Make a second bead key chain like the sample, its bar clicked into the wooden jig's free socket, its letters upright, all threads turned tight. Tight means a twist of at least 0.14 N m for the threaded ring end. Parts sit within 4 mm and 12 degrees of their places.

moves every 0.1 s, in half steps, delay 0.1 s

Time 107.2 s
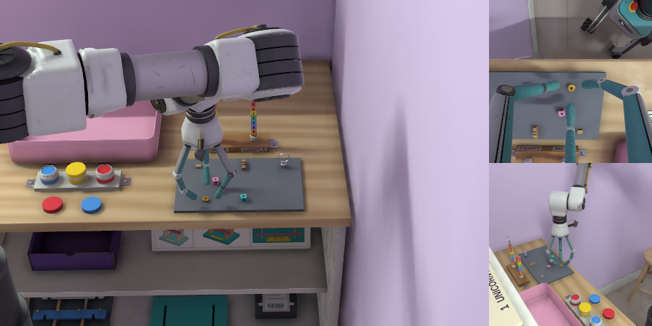C541 R483792571500600501413500549044t500472699i525514700m476514699e513665503

R496498500t500502500i497498499m502499500
R496506500t500507500i492495499m507496500
R496516502498502500500t500511500i489494500m510494500
R496524502t500511500i490495500m510494500
R496524502t500501500i499499500m502499500e494530499
R496520500t500501500i498499499m503499499e497534490
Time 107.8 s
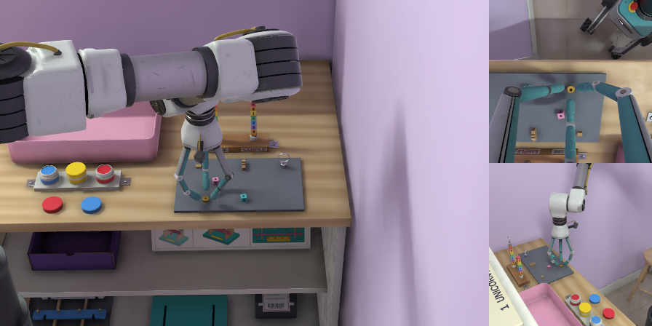C541 R482794571500600500413500550022t500483699i515509699m485508699e512666504

Rt500504500i497498500m503498500e500532484
R498506498t500503500i497498500m503498500
Rm502499500
Rm500501500
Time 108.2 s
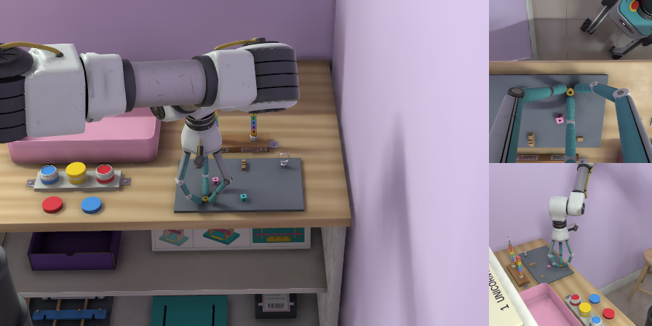C541 R482797571500600499413500550015t500486699i512507699m488507699e511671503

Rt500502500i498499500m502499500
Rt500501500i499500500m500499500
R498498500t500501500i498499500m502498500
R498494502m502499499
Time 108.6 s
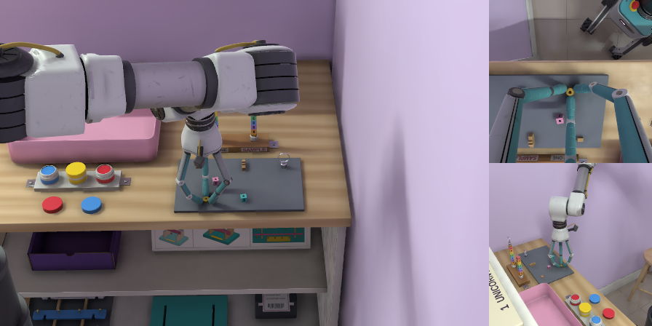C541 R482797571500600500413500550014t500486699i511506699m489506699e512671502

R499478506t500502499
R500458518i498499499
R502430547
R503410579t500501500m502498500
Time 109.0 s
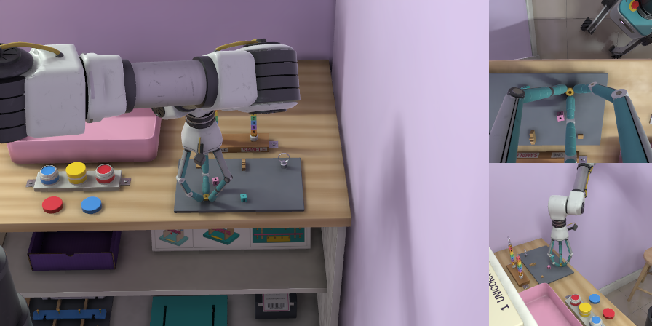C541 R482795572500600500413500550013t500486699i511506699m490506699e512670502

R505394609
R505386625e471446575
R506382634m502499499e464446578
R506382636e456450583
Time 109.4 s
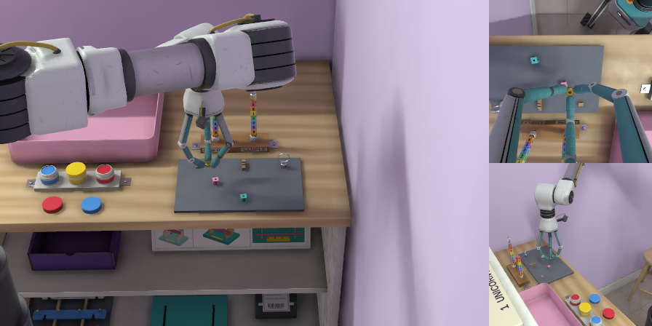C541 R484780586500600500413500550013t500486699i510506699m489506700e509663510

R506394636e448464584
R506412634e437476587
R505444613e438496577
R503472589e444508564
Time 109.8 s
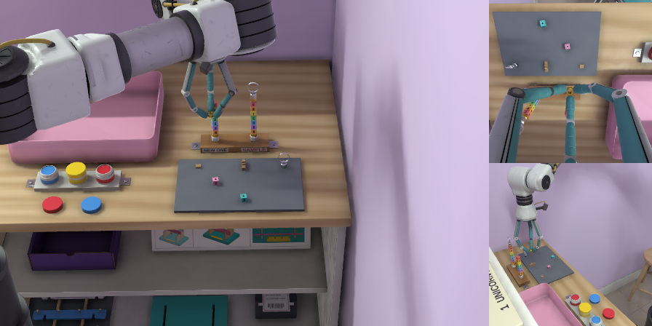C541 R485764608500600500413500550013t500486699i510506699m490506699e502656524

R500492552502500498500e465510538
R501498526
hold
hold
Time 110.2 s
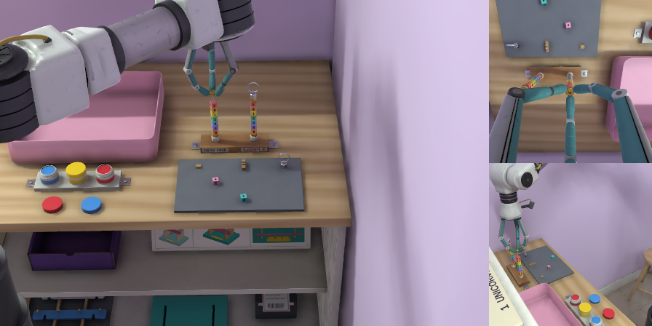C541 R486760619500600500413500550013t500486699i510506699m490506699e495657532

Ri499498500
hold
hold
R496502500i498499499
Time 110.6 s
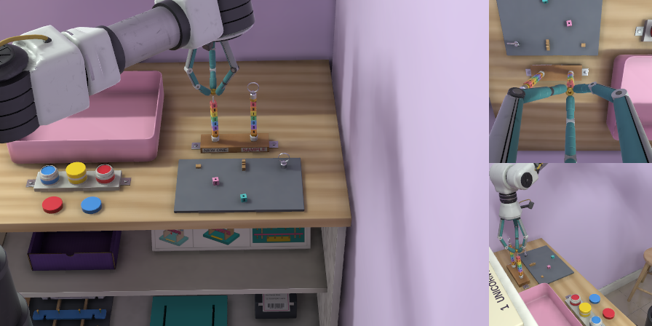C541 R486760620500600500413500550013t500486699i511506699m490506699e495657532

R494510499
R494516499
R494522499
R496526500
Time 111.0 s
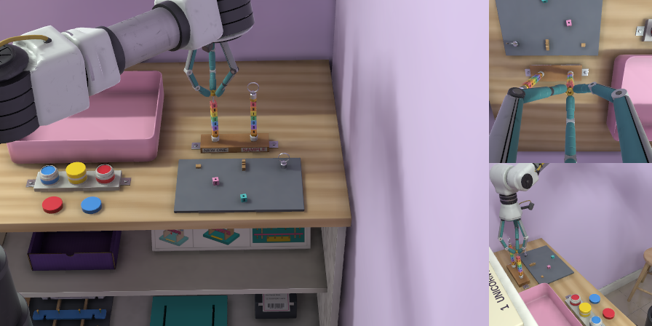C541 R486762620500600500413500550013t500486699i511506699m490506699e494658533

R496528500
R496520500
R498510500500500500500
hold
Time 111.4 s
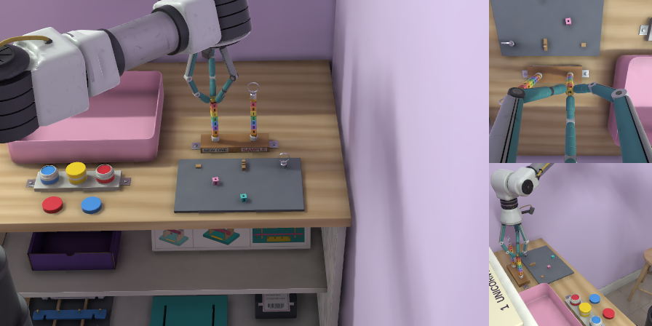C541 R486766620500600500413500550013t500486699i511506699m490506699e493661533

hold
hold
R496500500t500501500i499500500m501499500
R496498500t500499500i500500501m500500501
R498482498i501500500m499501500
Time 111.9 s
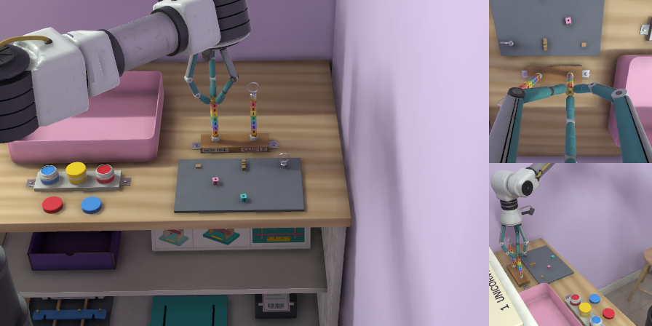C541 R486766620500600500413500550013t500486699i511506699m489506699e493661533

R505468493t500498500i502501500m498501500
R522472468t500498500i502501499m498501499
R539494440t500497500i503502500m497502500e546486449
R543532410t500492500i508505500m492505500e557500430
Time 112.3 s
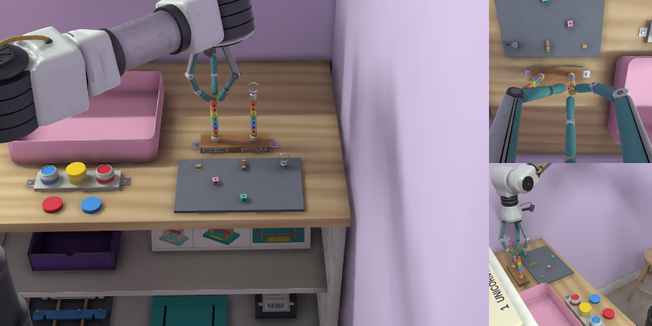C541 R487763618500600500413500550017t500484699i513507699m488507699e495659532

R541562390t500487500i512507500m488507500e560514419
R546578387t500484500i515509500m485509500e554526418
R559580394t500490500e545532425
R590570418e534534436
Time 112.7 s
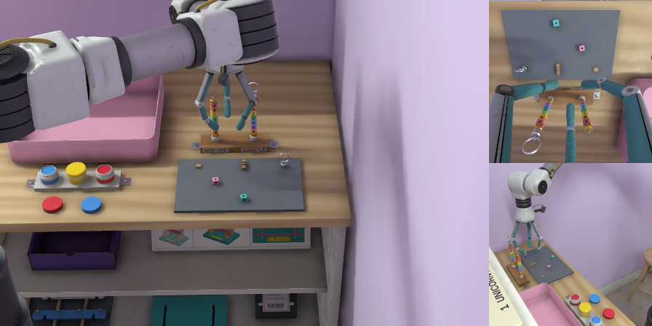C541 R495773602500600500413500550050t500468699i527515699m473515699e504660520

R615558445e519536458
R629546483e499540492
R625534515e479544526
R597528530e466542544
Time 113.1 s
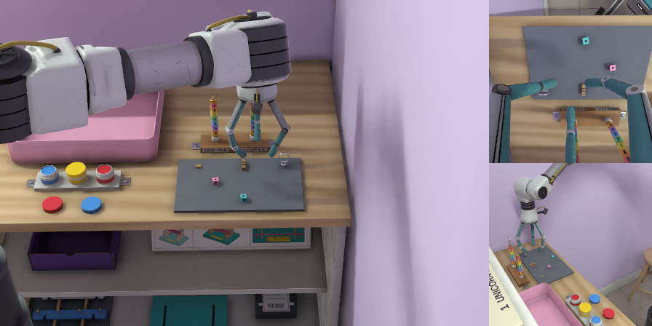C541 R513782594500600500413500550056t500466699i530517699m470517699e508665512

R567522530
R536516518
hold
hold
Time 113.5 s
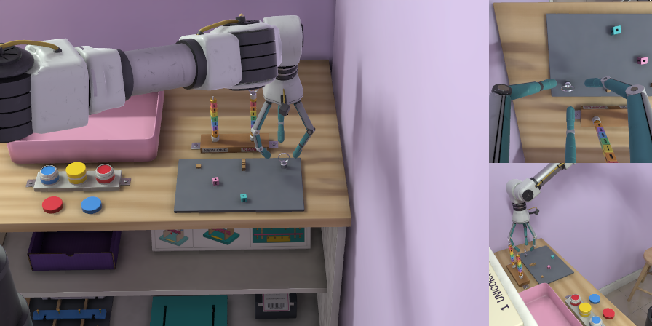C541 R524786598500600500413500550056t500466699i530517699m470517699e504670518

hold
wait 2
R498506500t500502500i498499500m502499500
R500516500t500508500i493496500m507496500
R500528498t500512500i490494500m510494500
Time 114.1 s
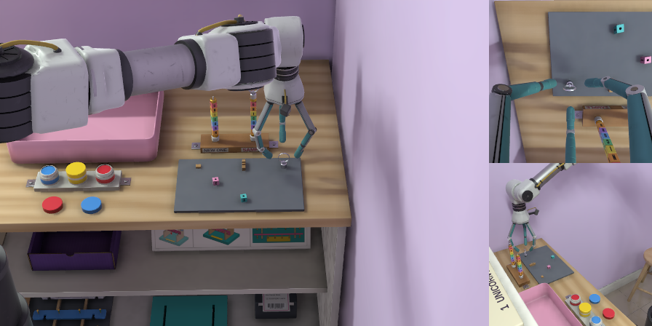C541 R525786598500600500413500550056t500466699i530517699m470517699e503671518

R498534498t500512500i490494500m510494500
R496536498t500512500i490494500m510494500
R496534498t500511500i490494500m510494500
R498528500t500502499i497499499m503498499
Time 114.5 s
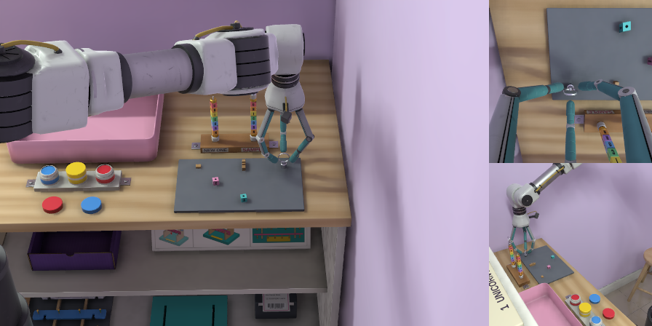C541 R525792598500600500413500550027t500481699i518510699m482510699e501675520

R496524500t500506498i492495497m508495497
R498514500t500502500i497499500m503499500
R496508500t500503500i497498500m503498500
Rt500504499i494497499m506497499
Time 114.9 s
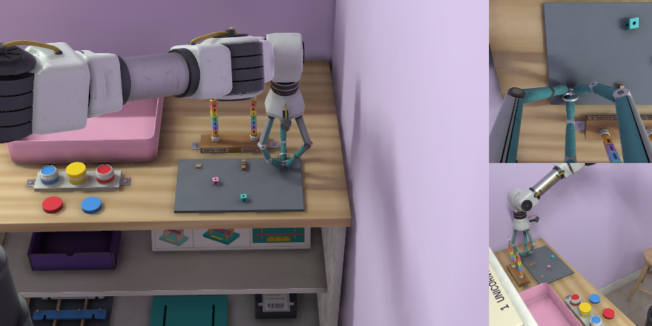C541 R525796598500600500413500550011t500488698i511506698m490506698e499678521

Ri493496497m506496497
Rt500506498i492496497m507496497
hold
Rm507497498
Rt500505499i493496498
R498496498
R498486498
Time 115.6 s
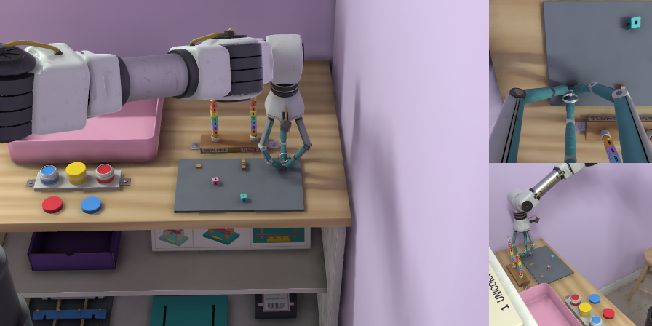C541 R525797598500600500413500550010t500489699i510506698m490505698e499679521

R496474498500496500500
R494456497500484500500
R486442498500468500500e522460486
R466432494500444500500e531448479
